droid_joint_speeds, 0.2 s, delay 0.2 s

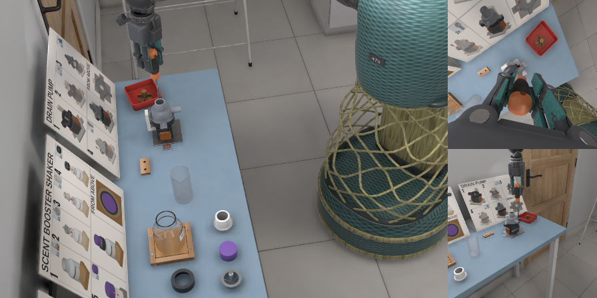R joints 142 40 38 87 -54 -82 -72, 790 -363 246, 1 -4 -100, -99 -14 0, 31. Torso joints 487. Camera 1584 916 1433, -43 -53 -73, -73 68 -6

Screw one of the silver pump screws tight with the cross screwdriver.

[0.18, -0.21, -0.38, 0.02, 0.35, 0.16, 1.89, 1.00, -0.005]
